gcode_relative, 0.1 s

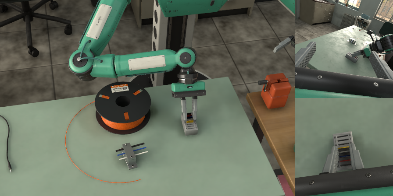R 594 -135 47, 63 -5 -78, -7 -100 0, 23. L 574 202 240, 44 -90 -7, -89 -44 13, 110. Camera 1578 -533 1252, -66 16 -73, 21 98 3

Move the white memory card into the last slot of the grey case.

T1 G91 G1 X0.0 Y-0.1 Z4.8 A0.0 B0.0 C0.0 S0.0
